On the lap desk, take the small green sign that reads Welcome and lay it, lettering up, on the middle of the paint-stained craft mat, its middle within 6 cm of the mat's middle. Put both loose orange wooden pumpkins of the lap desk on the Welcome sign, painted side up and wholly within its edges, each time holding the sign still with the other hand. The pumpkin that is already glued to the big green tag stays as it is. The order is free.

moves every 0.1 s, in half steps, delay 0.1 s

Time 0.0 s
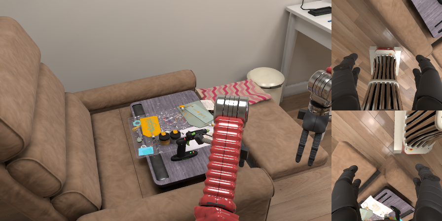C537 R605684430500600500451500413126t518426647i518574647m482574647r482426647e677601463 L529666384500600500549500587126t518574647i518426647m482426647r482574647e513636310

R500498500 L500498500
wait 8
R498498504 L500498500502502500500
R484500524500502500500t500504500i500496500m500496500r500504500 L492500504508512502500t500496500i500504500m500504500r500496500
R466502548500506500500t500507500i500493500m500493500r500507500 L480504508516524502500t500493500i500507500m500507500r500493500
R452502568500508500500t500510500i500491500m500491500r500509500 L474506510520528502500t500490500i500510500m500510500r500490500
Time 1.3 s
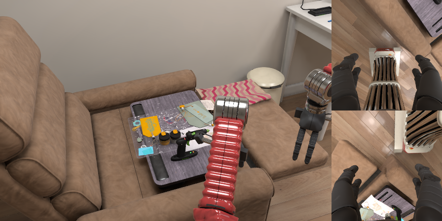C537 R603684434500600500449500414126t518429647i518571647m482571647r482429647e676602463 L528666385499600504555497583126t518571647i518429647m482429647r482571647e512636309

R443502580500508500500t500510500i500490500m500490500r500510500 L476506510522528502500t500490500i500510500m500510500r500490500
R437504586500508500500t500508500i500490500m500490500r500510500 L476506512522528504500t500492500i500510500m500510500r500490500
R437504586502510500500t500506500i500490500m500490500r500510500 L476506512522528504500t500494500i500510500m500510500r500490500
R439504586502510502500t500505500i500489500m500489500r500511500 L476508510520528502500t500495500i500511500m500511500r500489500
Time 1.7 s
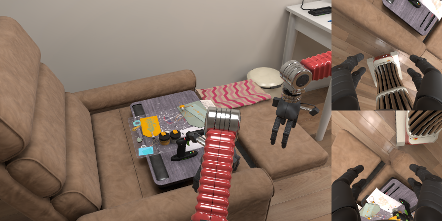C537 R590686452501600499444500417101t518441647i518558647m482558647r482442647e671611463 L522668388500598520572486568101t518559647i518442647m482442647r482558647e509636301

R437506586502510502500t500506500i500489500m500489500r500511500 L474508510520528502500t500494500i500511500m500511500r500489500
R439508586502508500500t500507500i500489498m500489498r500511498 L474508510522528502500t500493500i500511500m500511500r500489500
R437508588502508500500t500508499i500489493m500489493r500511493 L476510510522528502500t500492500i500511500m500511500r500489500
R439510584502510500500t500508500i500495497m500495497r500505497 L478510510520528502500t500492500i500511500m500511500r500489500
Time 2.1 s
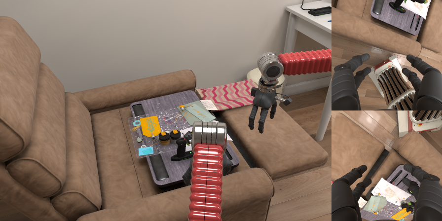C537 R576688471501600500438500421079t518449647i518544646m482544646r482456646e659621462 L516670391504594535585478548080t518551647i518455647m482455647r482545647e507636292

R441514584502510502500t500508496i500496494m500496494r500504494 L478510510520528502500t500492500i500511500m500511500r500488500e494496468
R441518584502510502500t500509493 L476512510522528502500t500492500i500512500m500512500r500488500
R439520586502510500500t500503499i500493495m500493495r500507495 L476512512522530502500t500492500i500512500m500512500r500488500
R443524580502508500500t500510503i500483495m500483495r500517495 L478512510520528502500t500491500i500512500m500512500r500489500
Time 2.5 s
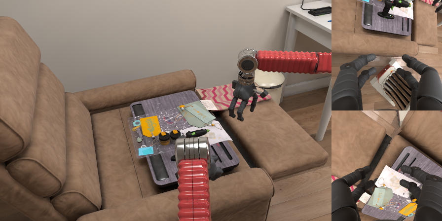C537 R562692490500600499432499426061t518461642i518537639m482537639r482463639e642627462 L511673394512587547594474524056t518541647i518469647m482469647r482531647e506636286

R445526580502508502500t500501497i500501500m500501500r500499500 L478512510520528502500t500490500i500512500m500512500r500489500
R456524568504508500500t500504497i500498500m500498500r500502500 L478514508520528502500t500489500i500511500m500511500r500489500
R464518552504506500500t500496497i500509502m500509502r500491502 L478516510522528504500t500489500i500506500m500506500r500494500
R480510530t500498497 L478516510522528504500t500489500i500506500m500506500r500494500
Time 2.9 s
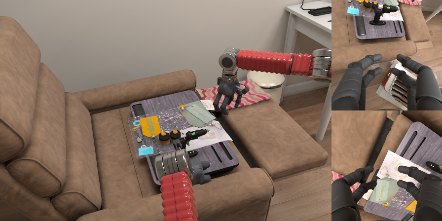C537 R551697505501600499428499430051t518464641i518532637m482532637r482468637e620627461 L506676397522580557597474499029t518528647i518483647m482483647r482518647e507636283

L480516510522528502500t500489500
L482516510520528502500t500494500
L480518510520528504500t500494499
L480516510522528504500
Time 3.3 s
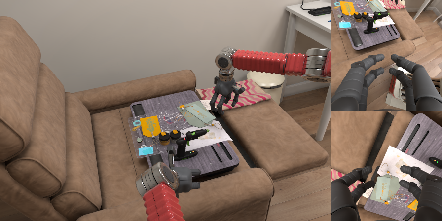C537 R549698508500600500428500431059t518462638i518537638m482537638r482463638e615626461 L502681399533571562594478475013t518516647i518487647m482487647r482513647e508637284

L482520508522528502500
L482520508520528502500t500499500
L482522508520530504500
L482522510522530504500
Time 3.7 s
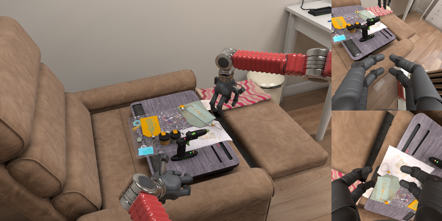C537 R549698508500600500428500431059t518462638i518537638m482537638r482463638e615626461 L498685401546561564586485452010t518513646i518487647m482487647r482513647e509639290

L486522508522528504500
L488520508520526504500
L486520508516524504500
L492514506512518502500
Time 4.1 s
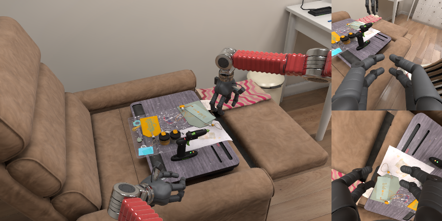C537 R549698508500600500428500431059t518462638i518537638m482537638r482463638e615626461 L494690403558552563575496433009t518513646i518487647m482487647r482513647e511637304

L498504502506508502500
hold
hold
hold
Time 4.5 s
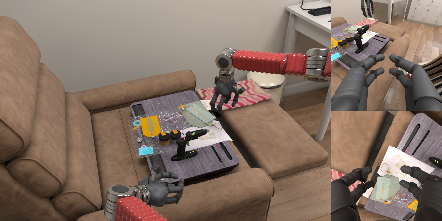C537 R549698508500600500428500431059t518462638i518537638m482537638r482463638e615626461 L494692404562550561571500429009t518513646i518487647m482487647r482513647e511633312

hold
hold
R502494500 L502496498
hold
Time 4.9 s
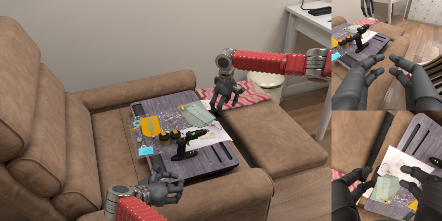C537 R549698508500600500428500431059t518462638i518537638m482537638r482463638e615626461 L494692404561550561571500429009t518513646i518487647m482487647r482513647e511633312

L502496498
hold
hold
hold
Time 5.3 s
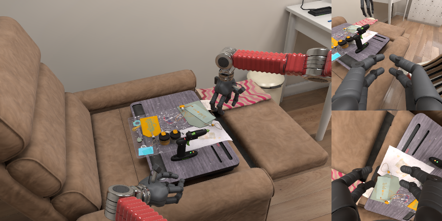C537 R549698508500600500428500431059t518462638i518537638m482537638r482463638e615626461 L494692403561550561571500429009t518513646i518487647m482487647r482513647e511634311

L500496498
hold
Re504508502 Le494506494
L502496500
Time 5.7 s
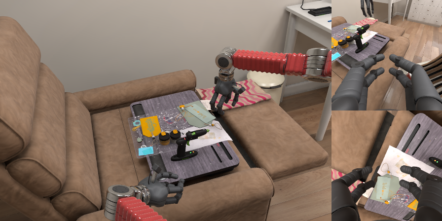C537 R549698508500600500428500431059t518462638i518537638m482537638r482463638e615626461 L494691403561550561571500429009t518513646i518487647m482487647r482513647e511634311

Re506512504 Le494514490
R500492500e506512506 Le494516490
R502496498500502500500e508516506 Le494520488
R500494500e508514506 L500494500e494520488
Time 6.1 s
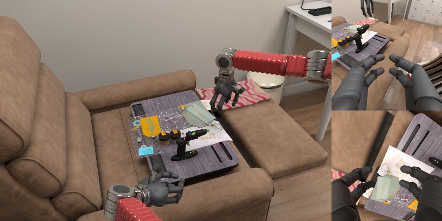C537 R549698508500600500428500431059t518462638i518537638m482537638r482463638e616629462 L494691403561550561571500429009t518513646i518487647m482487647r482513647e509637309

Re506516506 Le492522488
Re506518508 Le492526486
Re508520508 Le490528484
Re508522508 Le490528484
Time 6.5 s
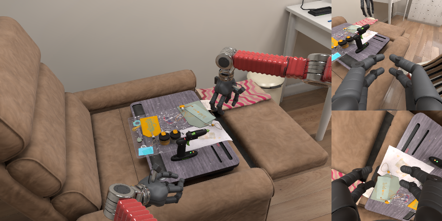C537 R549698508500600500427500431059t518462638i518537638m482537638r482463638e618632463 L494691404561550561571500429009t518513646i518487647m482487647r482513647e508641306

Re506522508 Le490528486
Re506524510 Le488530486
Re506526510 Le488532486
R500494500e506526510 Le486532486
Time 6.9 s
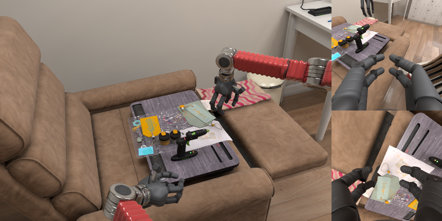C537 R549698508500600500427500431059t518462638i518537638m482537638r482463638e619637465 L494691404561550561571500429009t518513646i518487647m482487647r482513647e506648302

Re506528512 L500494498e486532488
Re506528512 Le486534488
Re506530512 Le486536488
Re504530512 Le484536490
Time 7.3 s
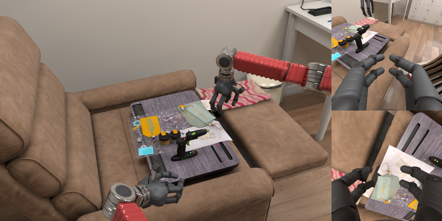C537 R549698508500600500427500431059t518462638i518537638m482537638r482463638e621643467 L494691403561550561571500429009t518513646i518487647m482487647r482513647e502655299

Re504530512 Le484536492
R502496500e502530512 Le484534492
Re500530512 Le484534494
Re500530512 Le484534494
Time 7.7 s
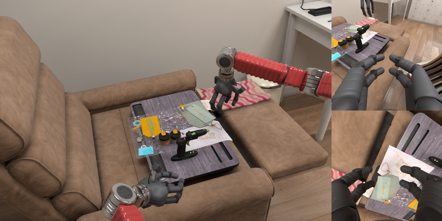C537 R549698508500600500427500431059t518462638i518537638m482537638r482463638e621650470 L494691403561550561571500429009t518513646i518487647m482487647r482513647e499663297

Re500530512 Le484534496
Re498532512 Le484534496
Re498532512 Le484534498
Re498530512 Le484534498
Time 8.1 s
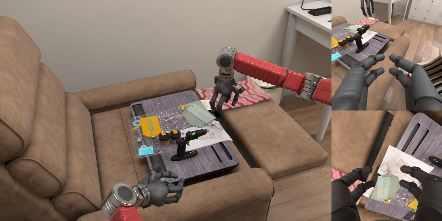C537 R549698508500600500427500431059t518462638i518537638m482537638r482463638e621657473 L494691403561550561571500429009t518513646i518487647m482487647r482513647e495671295

Re498530512 Le482534498
Re496530512 L502496500e482534500
Re494530512 Le482534502
Re496528512 Le482532502
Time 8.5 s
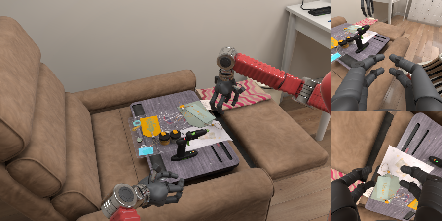C537 R549698508500600500427500431059t518462638i518537638m482537638r482463638e620663476 L494691404561550561571500429009t518513646i518487647m482487647r482513647e491678295

Re498524514 Le482532502
Re500520516 Le482532502
Re502512518 Le482532504
Re506506520 Le482532506
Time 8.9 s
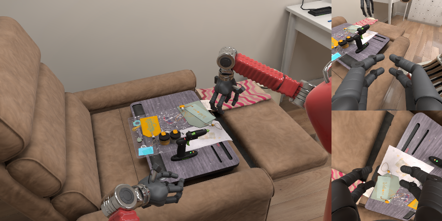C537 R549697508500600500427500431059t518462638i518537638m482537638r482463638e620668479 L494691403561550561571500429009t518513646i518487647m482487647r482513647e487685295

Re506504518 Le482532506
Re506506518 Le480532506
Re504506518 Le480532506
Re504506516 Le480532508
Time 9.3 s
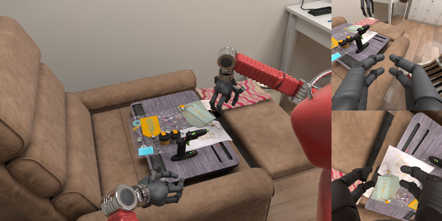C537 R549698508500600500427500431059t518462638i518537638m482537638r482463638e621669483 L494691404561550561571500429009t518513646i518487647m482487647r482513647e483692296

Re504506514 Le480532508
Re504506514 Le480530510
Re502506512 L502498498e480530510
R502498500e502508512 Le480530510
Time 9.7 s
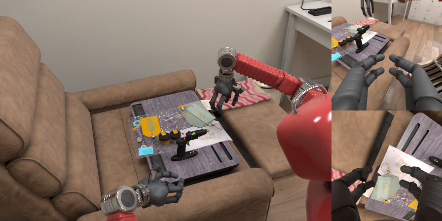C537 R549697508500600500427500431059t518462638i518537638m482537638r482463638e621671486 L494691403561550561571500429009t518513646i518487647m482487647r482513647e478699298

Re500508510 Le480530512
Re500508510 Le480528514
Re500508508 Le482526512
Re500506506 Le484522512
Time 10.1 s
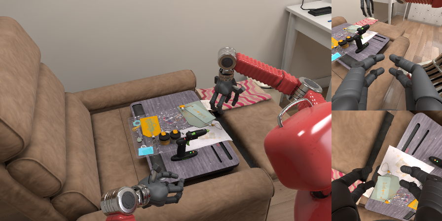C537 R549698508500600500427500431059t518462638i518537638m482537638r482463638e621672489 L494691403561550561571500429009t518513646i518487647m482487647r482513647e474706300

R500498498e500504506 L502498500e486520510
Re500504504 Le488518510
Re500504504 Le488516508
R502498500e500502504 Le488516508
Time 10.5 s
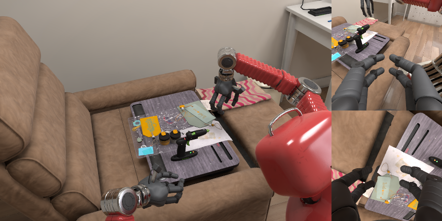C537 R549698508500600500428500431059t518462638i518537638m482537638r482463638e621673490 L494691403561550561571500429009t518513646i518487647m482487647r482513647e470710303

Re500502502 Le490516508
Re500502502 Le492512508
R502498500
Re500504502 L500500500e494510504
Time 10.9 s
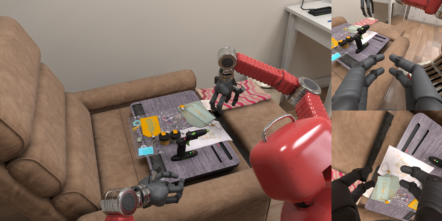C537 R549698508500600500428500431059t518462638i518537638m482537638r482463638e621673491 L494691403561550561571500429009t518513646i518487647m482487647r482513647e468713304

Le494512506
R500500500
hold
Re502498500 L502498498e498504500
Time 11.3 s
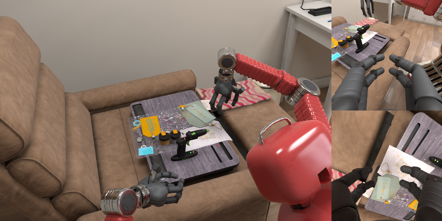C537 R549698508500600500427500431059t518462638i518537638m482537638r482463638e621674491 L494691403561550561571500429009t518513646i518487647m482487647r482513647e467714305

hold
hold
hold
hold
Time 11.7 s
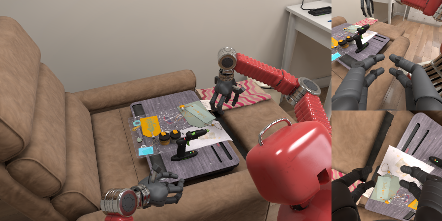C537 R549698508500600500427500431059t518462638i518537638m482537638r482463638e621674491 L494691403561550561571500429009t518513646i518487647m482487647r482513647e467714305

hold
R486500520500502500500
R470502542500504500500
R458506558500506500500
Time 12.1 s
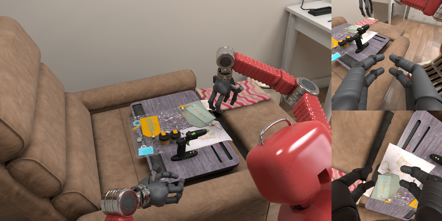C537 R547698511500600500427500432059t518462638i518537638m482537638r482463638e620674491 L494691403561550561571500429009t518513646i518487647m482487647r482513647e467714305

R454506566500508500500
R449508572502508500500
R447510572502508500500e426484495
R447512572502508500500
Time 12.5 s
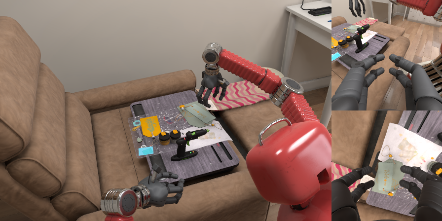C537 R536700526500600499423500436059t518462638i518537638m482537638r482463638e606673492 L494691403561550561571500429009t518513646i518487647m482487647r482513647e467714305

R452512568502506502500
R462514556502506502500
R472512542
R484506524504502500500
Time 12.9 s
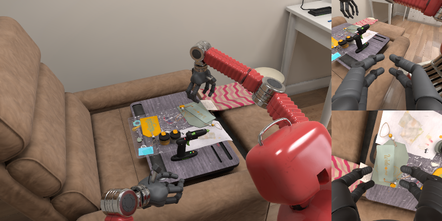C537 R526704539500600498420499440059t518462638i518537638m482537638r482463638e587669489 L494691403561550561571500429009t518513646i518487647m482487647r482513647e467715305

hold
hold
hold
R500514502
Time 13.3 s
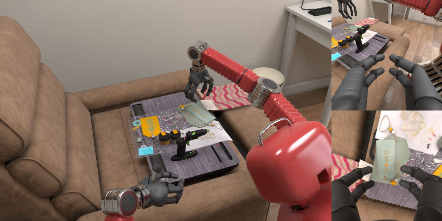C537 R525705541500600500420500440059t518462638i518537638m482537638r482463638e583669488 L494691403561550561571500429009t518513646i518487647m482487647r482513647e467715305

R500532504
R500548508
R500554508
R500558506
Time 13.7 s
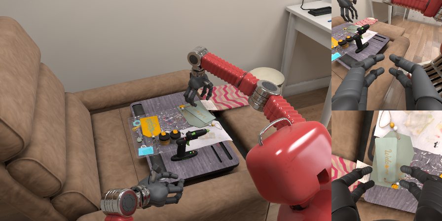C537 R525713543500600500420500440059t518462638i518537638m482537638r482463638e583672488 L494691403561550561571500429009t518513646i518487647m482487647r482513647e467715306

R500556506
R500548504
R502540500
R502530500
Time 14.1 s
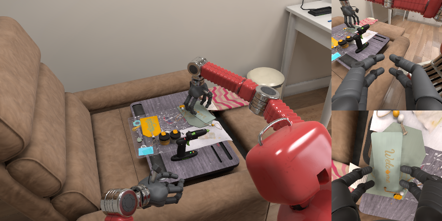C537 R524725544500600500420500440059t518462638i518537638m482537638r482463638e584678489 L494691403561550561571500429009t518513646i518487647m482487647r482513647e467715305

R502520500
hold
Rm500501500
Ri500501501r500499500
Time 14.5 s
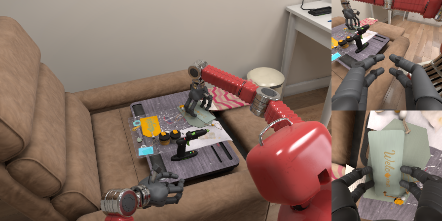C537 R524728544499600500420499440058t518462638i518537638m482537638r482463638e585680489 L494691403561550561571500429009t518513646i518487647m482487647r482513647e467715305

R500506500i500502501
hold
Rt500502498i500499498r500501498
R502508500t500505493i500500499r500505493
